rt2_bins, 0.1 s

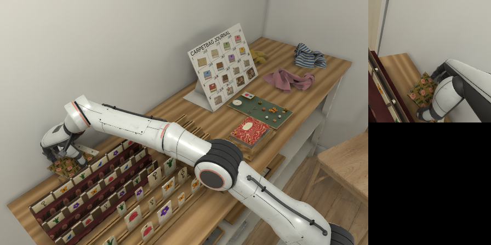R 866 255 884, 5 -7 -100, 91 41 1, 72, tips 22 4 177, 21 130 178, 9 64 89, -14 61 79, -31 60 72. Base. Camera 92 474 1634, 52 -56 -65, -75 -66 -3

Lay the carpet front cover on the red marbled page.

0 128 120 136 128 128 128 148 128 128 128 128 128 128 128 128 128 128 128 128 128 128 128 128 128 128
